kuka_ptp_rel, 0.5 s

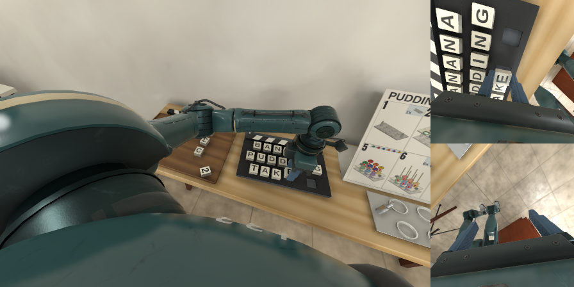R joints 89 78 -66 132 -75 106 -124, 307 -300 246, 0 1 -100, 0 -100 -1, 110. L joints 60 24 -67 92 62 -101 -1, 470 94 51, 0 2 -100, -87 -48 -1, 33. Torso joints 432. Base. Head 45 47. Camera 86 56 509, 48 48 -73, 70 -71 0

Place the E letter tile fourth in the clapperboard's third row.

L: PTP_REL {A1 -1.54, A2 -0.37, A3 -0.98, A4 -1.42, A5 -1.57, A6 2.15, A7 -0.40}
L: GRIP(28.2)
